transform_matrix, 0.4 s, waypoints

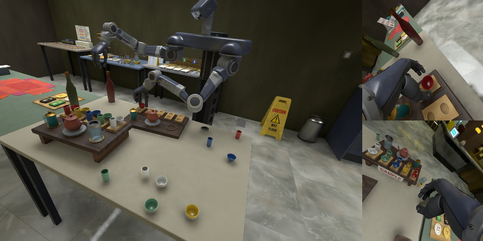R 514 -435 313, 0 0 -100, 98 20 0, 19, tips 15 30 124, 24 65 126, 7 65 125, -10 40 66, -21 39 60. L 363 -244 88, 0 -1 -100, -26 97 -1, 53, tips 15 -13 124, 24 -80 125, 6 -80 125, -10 -40 63, -22 -40 59. Base. Camera 1042 604 560, -70 -51 -49, -62 78 9
right matrix: -0.202 0.979 -0.002 0.514 0.979 0.202 0.001 -0.435 0.002 -0.001 -1.000 0.313; gripper: 0.019; thumb: 0.015 0.030 0.124; index: 0.024 0.065 0.126; middle: 0.007 0.065 0.125; ring: -0.010 0.040 0.066; little: -0.021 0.039 0.060
left matrix: -0.966 -0.260 0.003 0.363 -0.260 0.966 -0.012 -0.244 0.001 -0.013 -1.000 0.088; gripper: 0.053; thumb: 0.015 -0.013 0.124; index: 0.024 -0.080 0.125; middle: 0.006 -0.080 0.125; ring: -0.010 -0.040 0.063; little: -0.022 -0.040 0.059
base: 0.000 0.000 0.000

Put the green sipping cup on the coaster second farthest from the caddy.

right matrix: -0.202 0.979 -0.002 0.513 0.979 0.202 0.002 -0.435 0.002 -0.001 -1.000 0.313; gripper: 0.020; thumb: 0.015 0.031 0.124; index: 0.024 0.064 0.126; ring: -0.010 0.040 0.065; little: -0.021 0.039 0.059
left matrix: -0.966 -0.260 -0.003 0.363 -0.260 0.966 0.002 -0.245 0.002 0.002 -1.000 0.135; thumb: 0.015 -0.012 0.124; middle: 0.006 -0.081 0.125; ring: -0.010 -0.040 0.066; little: -0.022 -0.039 0.059
